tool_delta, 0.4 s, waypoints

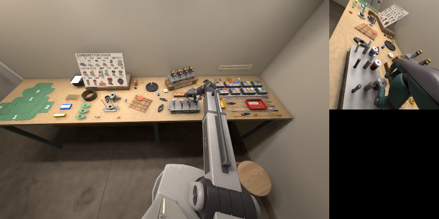R 219 740 628, 0 100 0, -78 0 62, 10, tips 18 26 104, 18 69 105, 7 33 70, -8 28 65, -17 31 56. Base. Camera 1678, 0 82 58, 100 0 0

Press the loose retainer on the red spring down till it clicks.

R500499497500500500502t499500500i499502500m500503513r499502509l500500509 B500500500
